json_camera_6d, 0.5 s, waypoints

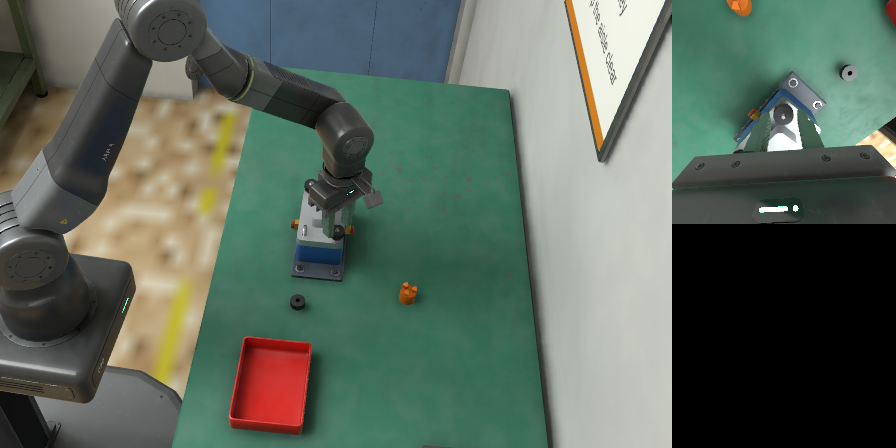R 3 1 1414, -6 66 75, -75 47 -47, 34. Base. Camera 1175, 6 -66 -75
{"arm": {"position": [0.003, 0.001, 1.414], "rotation": [0.663, 0.587, -0.465, -0.746, 0.466, -0.475], "gripper": 0.034}, "base": [0.000, 0.000, 0.000]}

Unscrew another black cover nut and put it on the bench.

{"arm": {"position": [0.002, 0.006, 1.420], "rotation": [-0.346, 0.690, -0.636, -0.936, -0.297, 0.187], "gripper": 0.034}, "base": [0.000, 0.000, 0.000]}
